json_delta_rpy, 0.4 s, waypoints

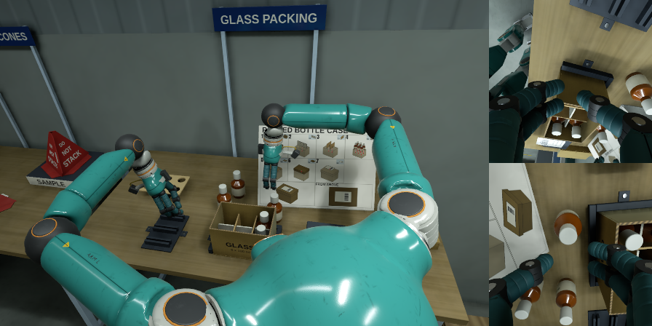R 471 -181 1025, 0 4 -100, -75 66 3, 36, tips 0 -27 145, 12 26 146, -12 26 147. L 491 138 1037, -16 -32 -93, 90 -44 -1, 13, tips 0 15 145, 12 -14 147, -12 -14 147. Base. Camera -255 239 1681, 75 -34 -57, -45 -89 -6

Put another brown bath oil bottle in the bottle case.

{"right": {"position": {"x": -8.5, "y": -13.4, "z": -11.4}, "rotation": {"roll": -1.6, "pitch": -0.2, "yaw": 0.0}, "thumb": {"thumb_x": 0.0, "thumb_y": -0.1, "thumb_z": 0.0}, "index": {"index_x": 0.0, "index_y": -0.4, "index_z": -0.1}, "middle": {"middle_x": 0.0, "middle_y": 0.7, "middle_z": 0.0}}, "left": {"position": {"x": 0.0, "y": -0.5, "z": 0.0}, "thumb": {"thumb_x": 0.0, "thumb_y": 0.1, "thumb_z": 0.0}, "index": {"index_x": 0.0, "index_y": -0.1, "index_z": 0.0}, "middle": {"middle_x": 0.0, "middle_y": -0.1, "middle_z": 0.0}}, "base": {"forward": 0.0, "left": -0.1, "turn_left": 0.0}}
